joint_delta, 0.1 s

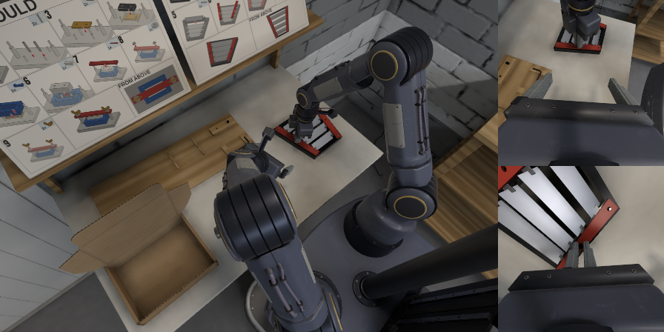R joints -16 39 -31 109 -1 33 124, 436 -257 859, 0 1 -100, -75 66 1, 9. L joints -30 34 -9 116 61 29 65, 399 -74 978, 9 -70 -71, -99 -12 0, 110. Torso joints 528. Base. Camera 146 322 1755, 32 -36 -88, -70 -71 4

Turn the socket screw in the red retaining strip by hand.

R464515450501567499658498 L501501501500502499498500 B500500500
